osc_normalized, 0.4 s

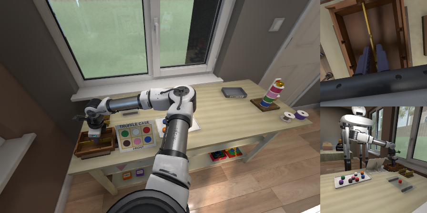R 686 209 802, 1 29 -96, 100 -5 0, 13. Base. Camera 251 -22 1371, 71 -19 -68, -26 -97 0

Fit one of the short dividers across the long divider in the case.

[0.150, 0.011, 0.204, -0.021, -0.002, 0.000, 0.76, 0.000, 0.000, 0.000]
